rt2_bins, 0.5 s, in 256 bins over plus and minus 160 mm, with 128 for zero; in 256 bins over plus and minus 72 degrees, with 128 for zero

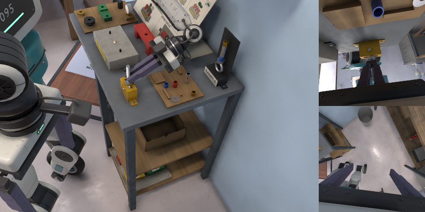R 376 -285 334, 0 0 -100, 0 -100 0, 128. L 352 216 84, -68 -57 -46, 64 -76 0, 11. Base. Camera 599 -476 831, -12 62 -77, 96 26 6

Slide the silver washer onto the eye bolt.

0 128 128 128 128 128 128 0 135 134 133 128 128 128 176 128 128 128
